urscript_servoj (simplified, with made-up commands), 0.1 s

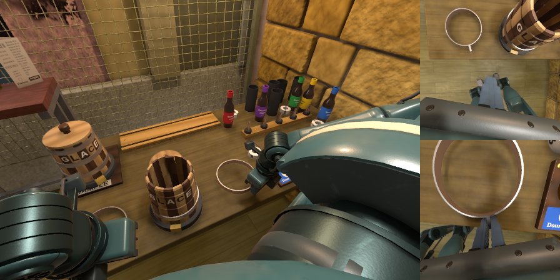R joints 78 102 -117 130 -119 54 37, 248 -408 897, 11 0 -99, -1 -100 0, 7. L joints 74 15 -81 130 67 -99 79, 294 -21 1049, 21 -16 -97, -52 -86 3, 0. Torso joints 487. Base. Head -43 41. Camera 91 -58 1423, 55 -51 -66, -68 -73 0
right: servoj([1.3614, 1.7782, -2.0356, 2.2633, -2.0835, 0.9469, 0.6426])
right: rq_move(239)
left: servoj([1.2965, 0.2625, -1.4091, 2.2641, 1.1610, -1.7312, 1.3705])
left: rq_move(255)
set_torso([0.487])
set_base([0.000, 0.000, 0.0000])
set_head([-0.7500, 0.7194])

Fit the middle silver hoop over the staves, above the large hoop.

right: servoj([1.4311, 1.8697, -1.9148, 2.2902, -1.9102, 1.0804, 0.3640])
right: rq_move(255)
left: servoj([1.2972, 0.2619, -1.4083, 2.2639, 1.1621, -1.7318, 1.3708])
set_base([0.000, 0.000, 0.0001])
set_head([-0.7481, 0.7198])
